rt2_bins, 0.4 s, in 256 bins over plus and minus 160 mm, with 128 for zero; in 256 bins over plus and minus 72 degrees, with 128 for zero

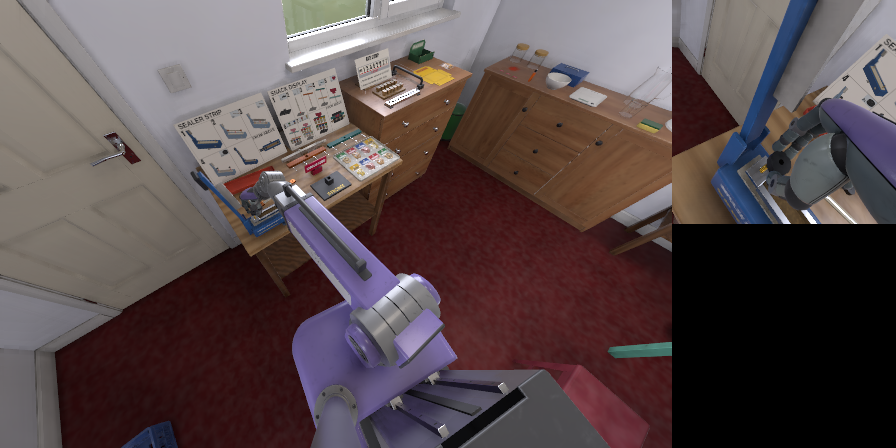R 637 212 114, -3 12 -99, 80 59 5, 21, tips 14 29 122, 24 65 122, 6 65 123, -8 29 64, -17 31 56. Base. Camera 19 142 831, 49 -23 -84, -43 -90 0

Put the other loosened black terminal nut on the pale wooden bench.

0 165 109 131 128 128 119 241 129 137 125 128 123 127 128 123 126 128 128 128 128 128 128 128 128 128
